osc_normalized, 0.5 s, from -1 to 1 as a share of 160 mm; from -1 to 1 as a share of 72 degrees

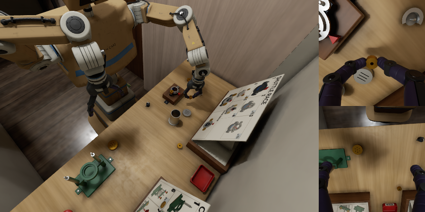R 368 -176 285, 0 0 -100, 0 100 0, 126, tips 0 -74 146, 0 74 147. L 509 256 73, -1 0 -100, 61 79 -1, 14, tips 0 16 145, 0 -15 146. Base. Camera 744 -291 832, -35 40 -85, 69 72 6

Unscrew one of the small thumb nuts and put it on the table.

[0.000, 0.000, 0.000, 0.000, 0.000, 0.000, -1.00, 0.000, 0.000, 0.000, 0.000, 0.000, 0.000, 0.020, -0.001, -0.268, 0.000, -0.001, -0.433, 1.00, 0.000, 0.000, 0.000, 0.000, 0.000, 0.000, 0.000, 0.000, 0.000]
